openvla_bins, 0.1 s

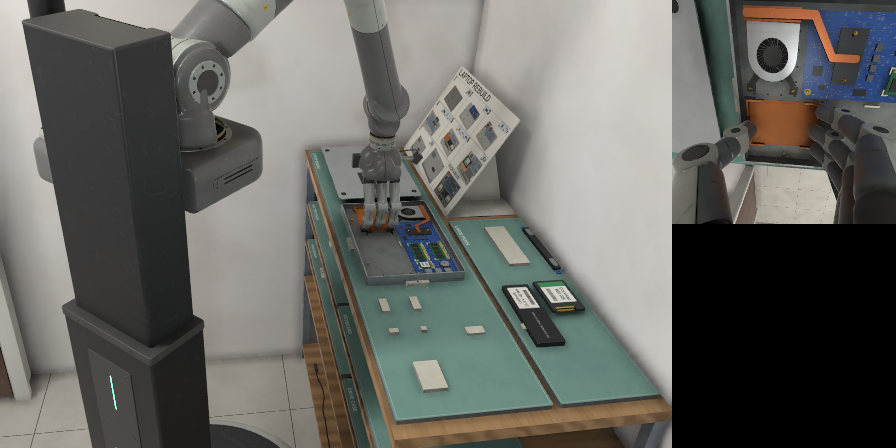R 93 -36 1605, -6 83 56, 16 56 -81, 70, tips 0 -49 176, 30 50 178, 0 44 178, -30 50 178. Base. Camera 837, 5 -86 -51

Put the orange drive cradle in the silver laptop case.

128 128 128 128 128 128 93 128 128 128 128 128 128 128 128 128 128 128 128 128 128 128
